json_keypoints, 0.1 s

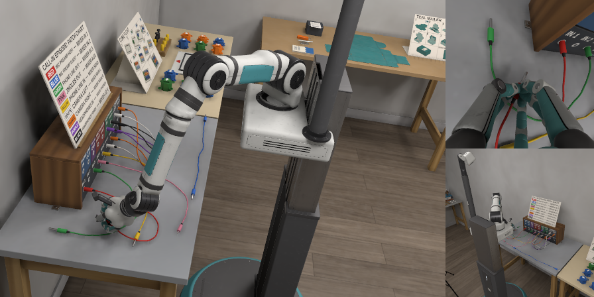R 558 304 46, 55 -36 -75, -72 -66 -21, 4, tips 0 -9 144, 8 -2 143, 4 6 142, -4 14 146, -10 -8 145. Camera 221 1493 1169, 0 -84 -55, -99 -8 13
{"arm": {"points": [491.4, 347.8, 136.0, 566.4, 312.2, 48.5, 549.0, 296.2, 43.5], "thumb": [0.0, -8.5, 143.5], "index": [7.8, -2.5, 143.3], "middle": [3.9, 6.5, 142.5], "ring": [-4.0, 13.5, 145.8], "little": [-10.3, -8.4, 145.2]}}

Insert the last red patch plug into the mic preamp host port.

{"arm": {"points": [491.4, 340.5, 153.3, 570.2, 308.9, 66.9, 546.2, 285.9, 60.0], "thumb": [0.0, 9.3, 130.6], "index": [-17.2, 5.5, 122.3], "middle": [-10.1, -13.5, 123.5], "ring": [10.9, -15.4, 121.7], "little": [17.6, 6.6, 122.1]}}
